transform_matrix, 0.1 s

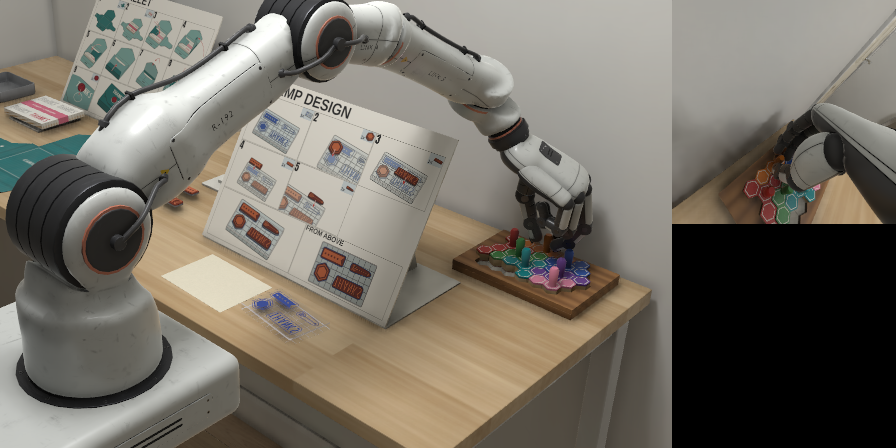R 872 -106 61, 11 8 -99, 39 -92 -3, 14, tips 21 49 177, 34 84 178, 8 84 178, -14 57 94, -31 56 84. Base. Camera -426 -792 802, 66 59 -46, 67 -74 2
matrix: 0.915 0.388 0.115 0.872 0.380 -0.921 0.080 -0.106 0.137 -0.030 -0.990 0.061; gripper: 0.014; thumb: 0.021 0.049 0.177; index: 0.034 0.084 0.178; middle: 0.008 0.084 0.178; ring: -0.014 0.057 0.094; little: -0.031 0.056 0.084
base: 0.000 0.000 0.000

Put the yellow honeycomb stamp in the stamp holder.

matrix: 0.910 0.399 0.108 0.871 0.392 -0.916 0.081 -0.100 0.132 -0.031 -0.991 0.087; thumb: 0.021 0.048 0.177; ring: -0.014 0.057 0.093; little: -0.030 0.056 0.084
